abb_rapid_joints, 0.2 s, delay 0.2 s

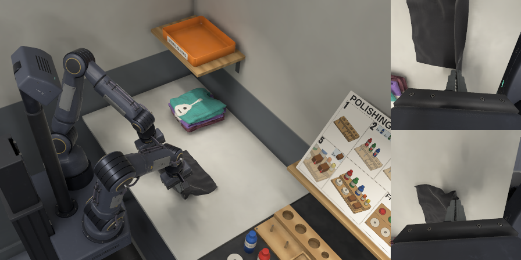R joints -12 4 -4 125 -29 46 116, 364 -211 75, 18 0 -98, -98 -1 -18, 2. L joints -32 29 15 111 -36 54 -21, 363 -15 74, 18 0 -98, -98 0 -18, 2. Torso joints 399. Base. Camera -160 -1043 1404, 40 57 -72, 83 -55 3
T_ROB_R: MoveAbsJ [-12.1,4.0,-3.5,125.4,-29.3,46.4,115.9], vmax, fine, tool0;
T_ROB_R: g_MoveTo 2.0;
T_ROB_L: MoveAbsJ [-32.0,28.9,14.8,111.2,-35.9,53.8,-21.3], vmax, fine, tool0;
T_ROB_L: g_MoveTo 1.9;
Set_torso [399.1];
Set_base [0.0,0.0,0.0];

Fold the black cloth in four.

T_ROB_R: MoveAbsJ [-10.8,11.4,-3.7,115.0,-24.3,54.7,110.4], vmax, fine, tool0;
T_ROB_R: g_MoveTo 1.5;
T_ROB_L: MoveAbsJ [-27.3,33.2,16.0,102.0,-30.5,60.6,-30.3], vmax, fine, tool0;
T_ROB_L: g_MoveTo 0.6;
Set_base [0.0,0.2,0.0];
